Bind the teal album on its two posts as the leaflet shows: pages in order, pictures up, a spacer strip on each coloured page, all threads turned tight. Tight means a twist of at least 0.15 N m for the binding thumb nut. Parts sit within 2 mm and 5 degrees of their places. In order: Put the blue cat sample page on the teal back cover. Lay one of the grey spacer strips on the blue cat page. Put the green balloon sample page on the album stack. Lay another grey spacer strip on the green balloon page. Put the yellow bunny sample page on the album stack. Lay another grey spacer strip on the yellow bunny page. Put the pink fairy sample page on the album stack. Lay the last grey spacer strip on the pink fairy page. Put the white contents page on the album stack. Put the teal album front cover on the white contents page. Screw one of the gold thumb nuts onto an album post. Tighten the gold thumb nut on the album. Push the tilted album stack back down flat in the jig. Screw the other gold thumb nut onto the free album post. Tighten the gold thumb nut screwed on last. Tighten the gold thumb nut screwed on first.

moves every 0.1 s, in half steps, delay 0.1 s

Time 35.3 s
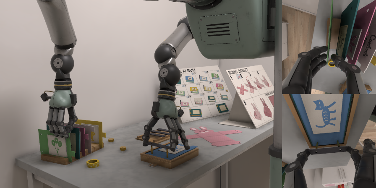C508 R510577503481594473574496433097t500440646i523593637m500555648r477570647e550478585 L431565510497600496550505586009t500514645i523487647m500487647r477487647e443454451

R503500503
R504502502
R503502500
R501504499
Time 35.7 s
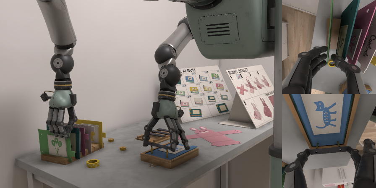C508 R510577503481594473574496433097t500440646i523593637m500555648r477570647e551478585 L431565510497600496550505586009t500514645i523487647m500487647r477487647e443454451

R501504499
R501506499
R503506500
hold
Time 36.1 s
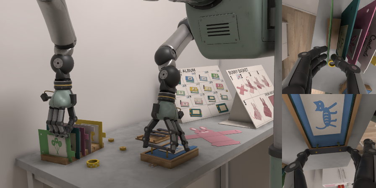C508 R510579503481594473574496433097t500440646i523593637m500555648r477570647e551479585 L431565510497600496550505586009t500514645i523487647m500487647r477487647e443454451

hold
hold
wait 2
R501506499e496496498
R501512499e496502496
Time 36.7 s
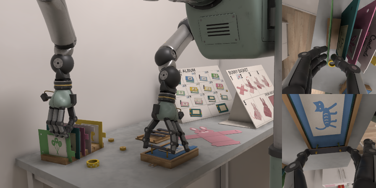C508 R510579503481594473574496433097t500440646i523593637m500555648r477570647e551480585 L431565510497600496550505586009t500514645i523487647m500487647r477487647e443454451

R503512500
R501508499
hold
hold
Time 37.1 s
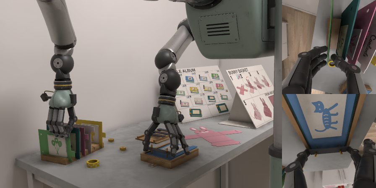C508 R510582503481594473574496433097t500440646i523593637m500555648r477570647e550480584 L431565510497600496550505586009t500514645i523487647m500487647r477487647e443454451

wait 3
R503500500t500503501m500495501 Lt500497500i500504500m500504500r500504500
R501502499t500501500m500500501 Lt500495500i500505500m500505500r500505500
Rt500499500m500501500r500501500 Li500505500m500505500r500505500
R503500500 Lt500495500i500506500m500505500r500505500
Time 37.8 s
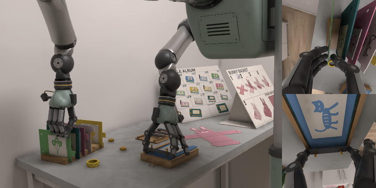C508 R510582503480594473574497433100t500439646i523593637m500557649r477570647e550481584 L431565510497600496550505586002t500511645i523491647m500491647r477491647e443454451

R503496500t500498500m500501500r500502500 Lt500495500m500505500r500505500
R500490500r500502500 L501496499t500497498i500502499m500502499r500502499
R501482499t500494501i500499501m500505500r500503500 L503486500t500491495i500504497m500504497r500504497
R503472500t500490500i500491505m500511499 L503472500t500485491i500507496m500507496r500507496
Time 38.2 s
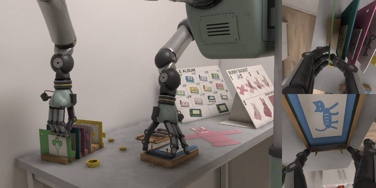C508 R510580503480594473574496433103t500437646i523593637m500558649r477572646e550480584 L431565510497600496550505586000t500510645i523493647m500493647r477493647e443454451

R503462500501500501500t500490499i500486507m500511499 L503444500t500484491
R500456500503498503500t500492499i500487507m500511499 L504420502i500508497m500508497r500508497
R494448500504492507500i500490504m500507499 L504400502t500486493
R486444502507484513500i500494503 L507388502499498499500
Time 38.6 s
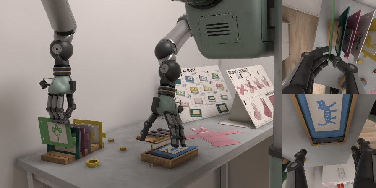C508 R509570503478594474576499435126t500426645i523579645m500572647r477574646e550473586 L431548511497600496550505586000t500508644i523493646m500493646r477494646e443444447

R479448504509476519500 L515388505499486496500i500508496e513440493
R473454503513472523500i500498501 L528400509499472490500e517442501
R472454505513470526500 L542438513501454483500e512466508
R472454505513468526500i500499500 L552476515498438477500e501502507
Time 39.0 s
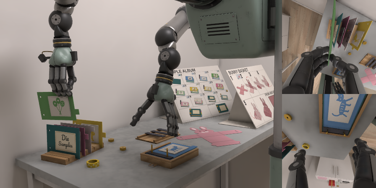C508 R504561504470592477585515450126t500425645i523575646m500573647r477574646e549467586 L435529512503600496537502593000t500508644i523494646m500494646r477494646e445434445

R472454505515468525500 L549496514498432474500e496514501
R469456505515470525500 L542500516500432473500e493516493
R469454505516472526500t500499499 L538502514497432473500
R472454502518472525500e501462499 L532502514492434474500
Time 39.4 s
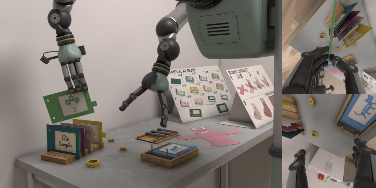C508 R497551505458588478589536474126t500425645i523574646m500573647r477574646e549459586 L446528516524597502486502599000t500508644i523494646m500494646r477494646e445435444

R473456503520472525500e499460496 L526502514485434473500
R472456505522474523500e499470496 L521504511481436468500e497524511
R472456505522474523500e503476500 L518508508481436468500e497526506
R473460503520474522500e508480503 L514512503480438470500
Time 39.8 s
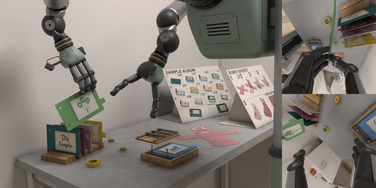C508 R490541506447583482584554500126t500424645i523574646m500573647r477574646e549451585 L451529518543590507443521579000t500508644i523494646m500494646r477494646e443441444

R470472500518478519500e504490502 L510516499477440469500
R468488497512484516500e500500500 L509522495473442468500
R473504495507490510500e496514498 L509528492467444465500e494540508
R480514496504496504500 L508534488464448465500e497542514
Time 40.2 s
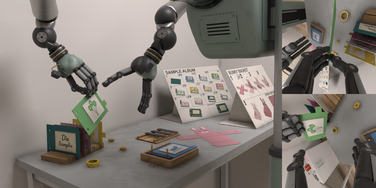C508 R482537506438577483574564520126t500424645i523574646m500573647r477574646e548449585 L453534518561578513424554535000t500508644i523494646m500494646r477493646e441453442

R489512497501498501500 L509538483463450463500e498550510
R496508496 L516536479466450463500e498546489
L526514481471460472500
L534492487479470481500
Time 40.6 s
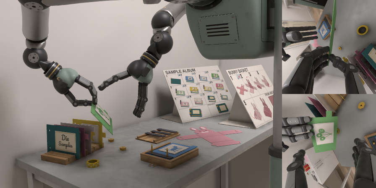C508 R480539506438577483574564521126t500424645i523574646m500573647r477574646e547451584 L456540515574564519436576492000t500508644i523494646m500494646r477493646e440462439

L534482496489484488500
R503498500 L524478502
L514486503
L506494503
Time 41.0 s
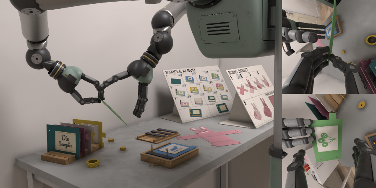C508 R480539506438577483574564521126t500424645i523574646m500573647r477574646e547451584 L461537514576561521441579483000t500508644i523494646m500494646r477493646e439464434

hold
hold
hold
hold
hold
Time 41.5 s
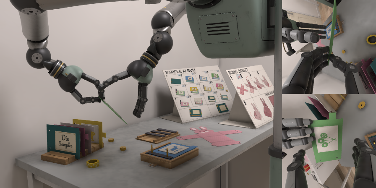C508 R480539506438577482574564521126t500424645i523574646m500573647r477574646e547451584 L461537514576561521441579484000t500508644i523494646m500494646r477493646e439464434

hold
hold
R504498502
hold
Li500507497m500508496r500509496
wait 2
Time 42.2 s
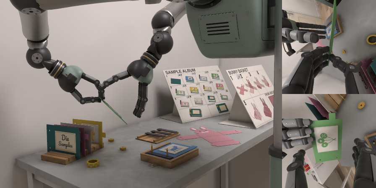C508 R480539506438577482574564521126t500424645i523574646m500573647r477574646e547451584 L461537514576561521441579484000t500508644i523494646m500494646r477494646e439464434

R490514495497502508500t500504500i500496500m500497499r500496500
R478528491495502515500t500508500i500492500m500494499r500492500
R478530491495502515500t500511500i500490500m500491499r500490500
R482524492495502515500t500511500i500490500m500490500r500490500
